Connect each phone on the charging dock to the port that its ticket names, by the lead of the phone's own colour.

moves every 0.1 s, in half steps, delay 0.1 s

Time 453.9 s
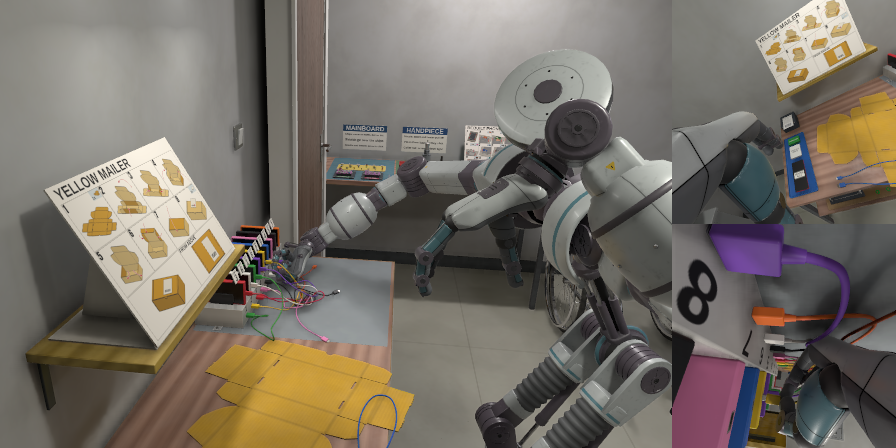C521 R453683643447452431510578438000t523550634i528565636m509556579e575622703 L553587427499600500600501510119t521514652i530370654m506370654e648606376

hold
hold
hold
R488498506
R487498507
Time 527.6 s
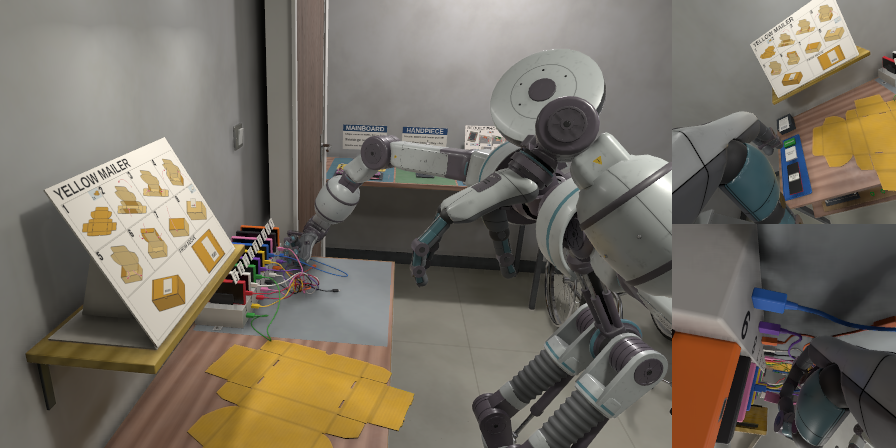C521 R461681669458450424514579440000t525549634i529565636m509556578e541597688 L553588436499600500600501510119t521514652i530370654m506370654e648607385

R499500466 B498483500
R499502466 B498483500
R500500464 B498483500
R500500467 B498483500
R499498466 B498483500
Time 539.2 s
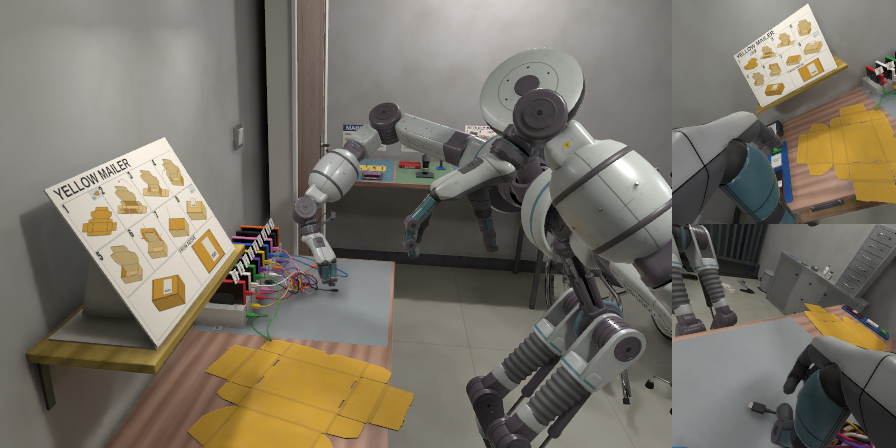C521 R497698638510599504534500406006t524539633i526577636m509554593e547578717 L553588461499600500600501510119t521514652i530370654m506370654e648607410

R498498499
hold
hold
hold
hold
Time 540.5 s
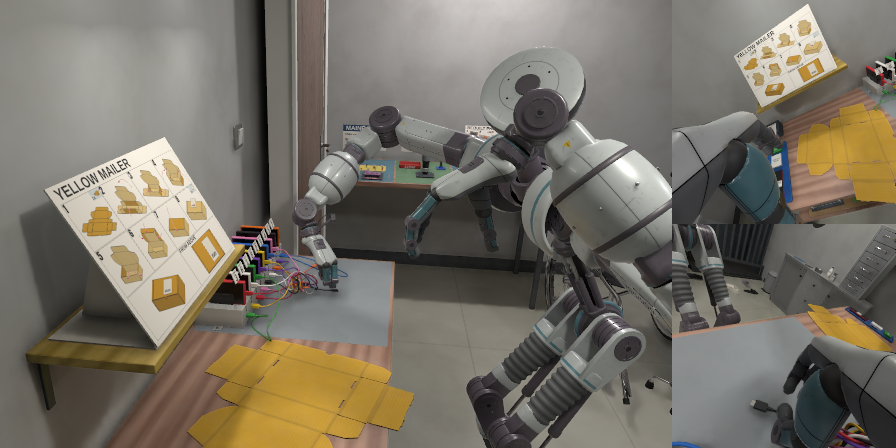C521 R498700639509599504539500408006t524539633i526577636m509554593e547581717 L553587461499600500600501510119t521514652i530370654m506370654e648607410

R505528504
R503522502500498500500
R503518502
R503512500
R503508500
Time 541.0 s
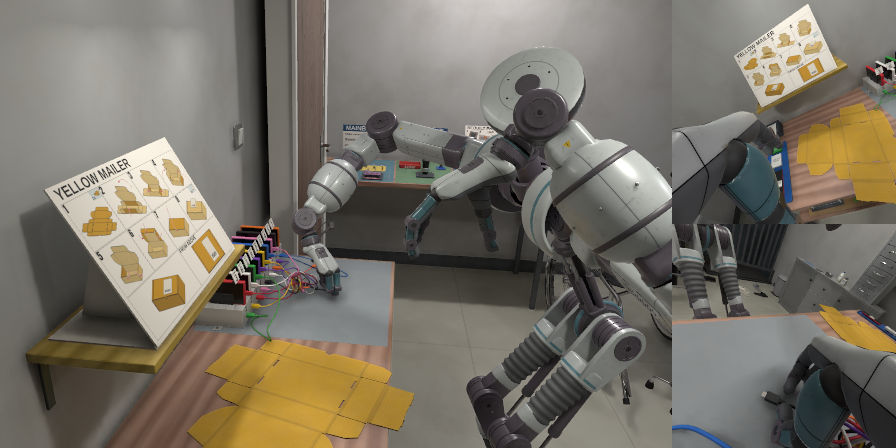C521 R500707639510599504544499410006t524539633i526577636m509554593e545585716 L553588461499600500600501510119t521514652i530370654m506370654e648607410

R500504500
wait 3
R500502500
R500504500
R500506500
hold
R500506500
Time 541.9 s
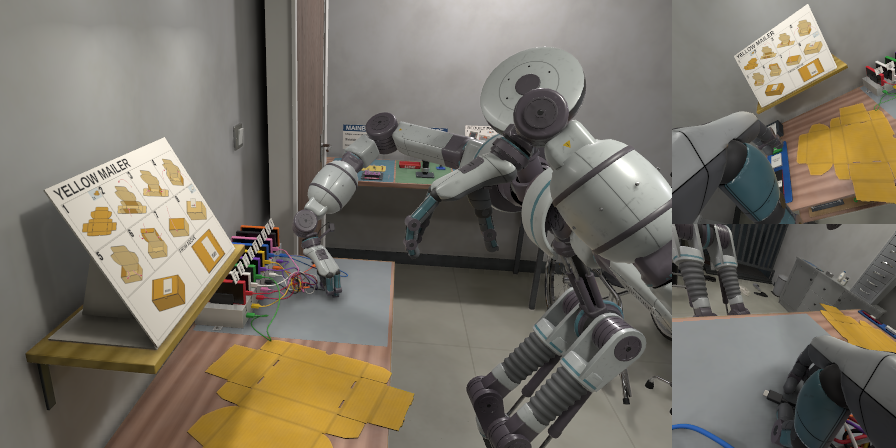C521 R500708639509599504544499410006t524539633i526577635m509554593e545586716 L553588461499600500600501510119t521514652i530370654m506370654e648607410

hold
Rt499500500
hold
Ri500499500
R499508502t500504501i500496501
hold
R500510503i500496501
Rt500503500i501495500
R500510503
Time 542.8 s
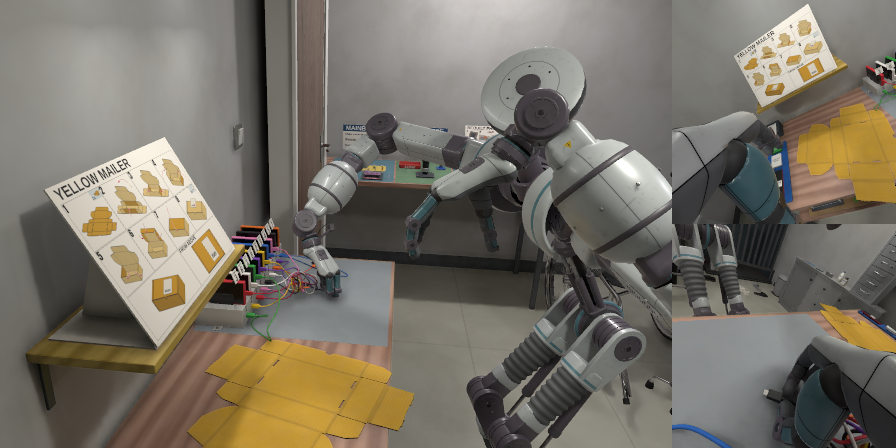C521 R500708639509599504544499410000t524543633i527573635m509554593e545586716 L553588461499600500600501510119t521514652i530370654m506370654e648607410

Rt500503500i500496500
Rt500503501i500496501
Ri500499501
Rt500503501i500502501
R500508503t500504500
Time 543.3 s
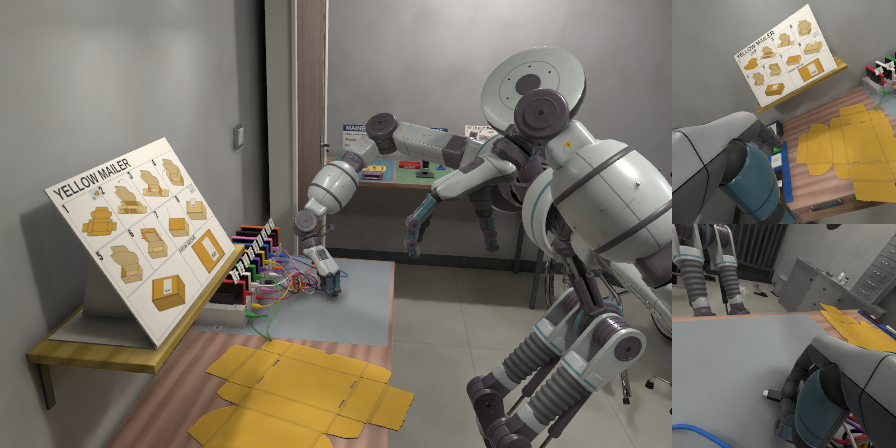C521 R500708639509599504544499410000t524546633i527568635m509554593e545586716 L553588461499600500600501510119t521514652i530370654m506370654e648607410

R502498501
R503484500t500504500
R501472498t500504500
R500470500t500505500
R502482501
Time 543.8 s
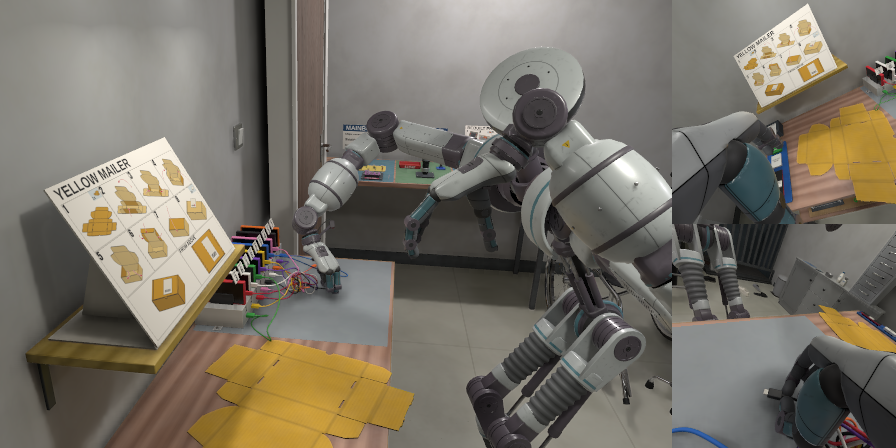C521 R500705639509599504544500410000t524550634i527571636m509554593e546585717 L553588461499600500600501510119t521514652i530370654m506370654e648607410

Rt500501499i500498499
Rt501507495i501491495m500500498
R498500499t502512493i502486493m500499496
hold
Ri502491495m500500496
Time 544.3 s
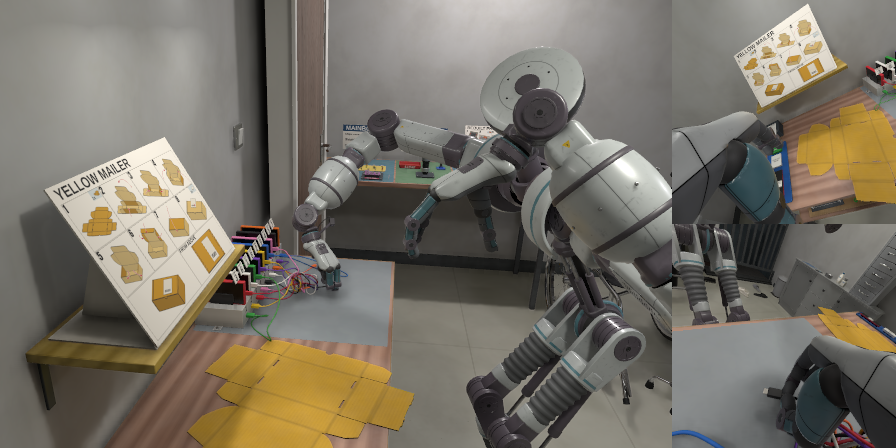C521 R500703639510599504544500410000t524554632i528568634m509554590e547584717 L553588461499600500600501510119t521514652i530370654m506370654e648607410

Ri502491495m500500496
Rm500500496e505516509 Le500500500
Rm500500496e514534518
Rm500500496e515538520
Rm500500496e517540521
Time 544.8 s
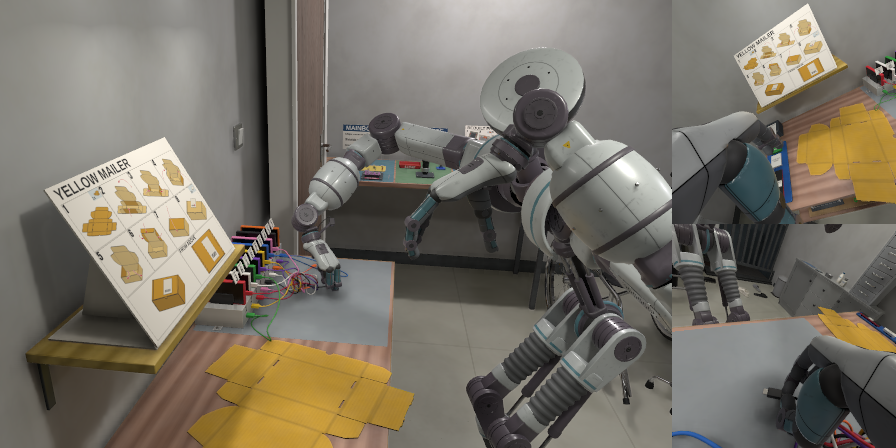C521 R500703639510599504544500410000t524553633i528568634m509554584e548587719 L553588461499600500600501510119t521514652i530370654m506370654e648607410

Rm500501497e515538517
Rm500501498e516544518
Rm500502498e516538515
R505504504501498498500t502512493i502488494e515534514
R501488506502498501500t502513493e508510506
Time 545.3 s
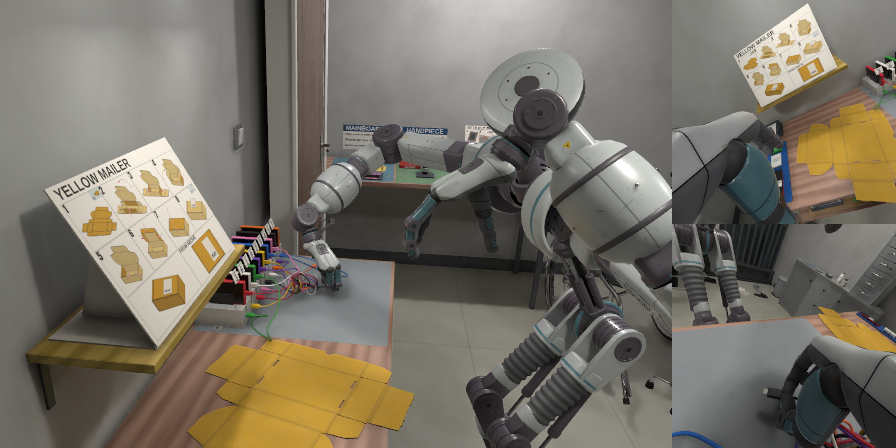C521 R500703639510599504544500410000t524553633i528568634m509556579e552597723 L553588461499600500600501510119t521514652i530370654m506370654e648607410

R505478514506494502500
R506454525509488505500i501488493
R509442537515482507500t502513492
R507438543520478510500t503514491i502487492
R508446545522476514500t503517490i503484491
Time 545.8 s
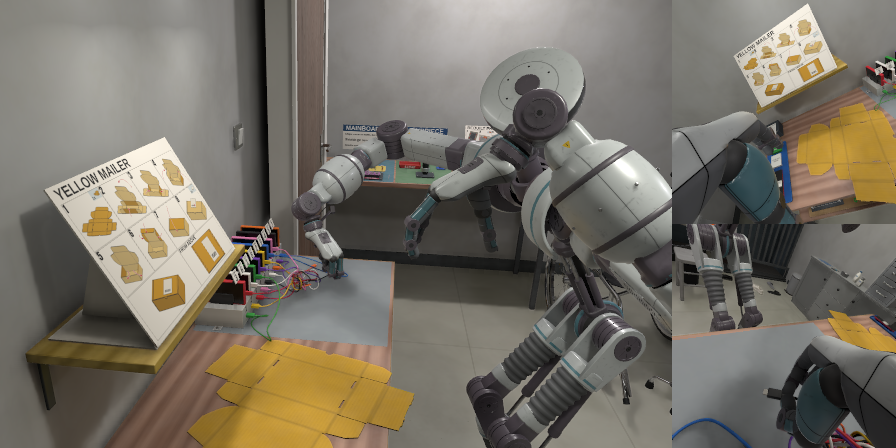C521 R501693646504599513553509416000t524554633i528568635m509556579e555594726 L553588461499600500600501510119t521514652i530370654m506370654e648607410

R507460543524476518500t504519488i504482489
R502468542524476521500t504521486i504480487
R504472541524476521500t505523484i504478485
R504474541523478523500e526484518
R502474540523478523500i504479486
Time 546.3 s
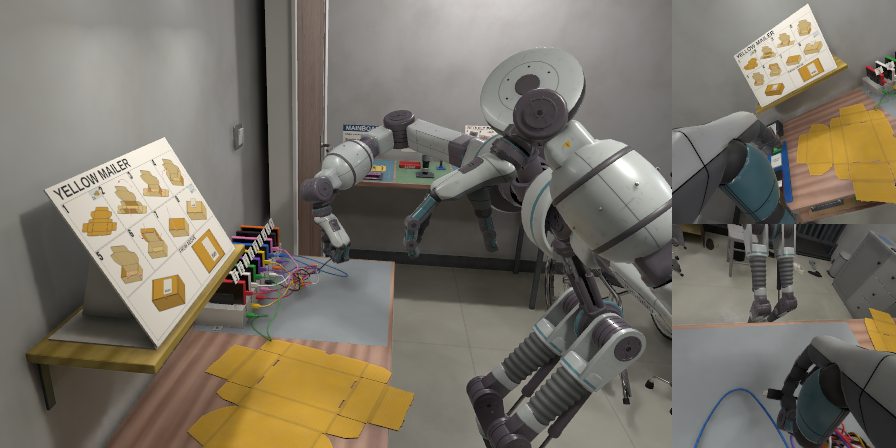C521 R501684657485594529565532431000t524554632i528567634m509556579e561585730 L553588461499600500600501510119t521514652i530370654m506370654e648607410

R502476540522478524500
R499482537517478526500
R497488533513478528500
R495492529509478530500
R493496528507478531500
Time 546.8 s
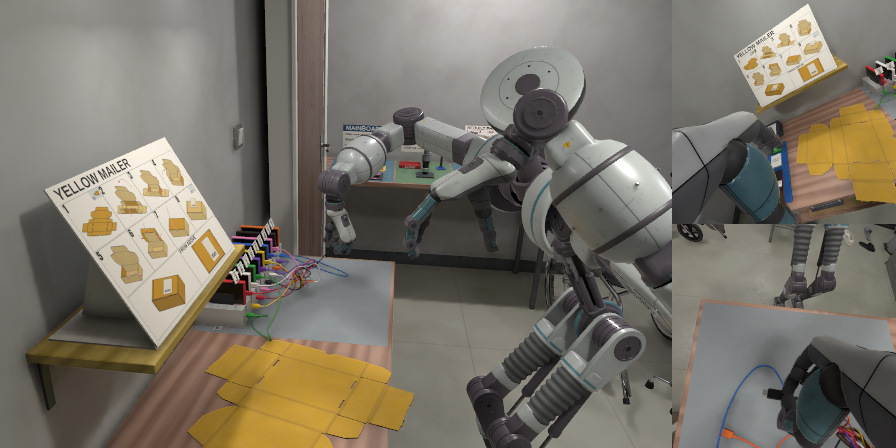C521 R499678668454580538565559453000t524554632i528567634m509556579e570583736 L553588461499600500600501510119t521514652i530370654m506370654e648607410

R492498527505478532500
R490498525503478532500
R493498525503478532500
R493500528505478532500e570534534
R493500528505478532500e571538533
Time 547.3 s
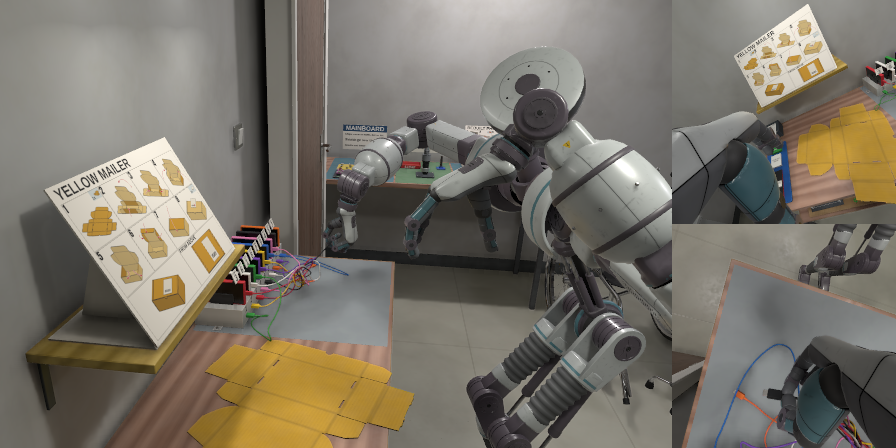C521 R496677674427562528553578467000t523554632i528567634m509556579e584587744 L553588461499600501600501510119t521514652i530370654m506370654e648607410

R493500528503478532500
R492498527503478532500
R489502527503476532500
R487502523498476532500
R486502522494476531500
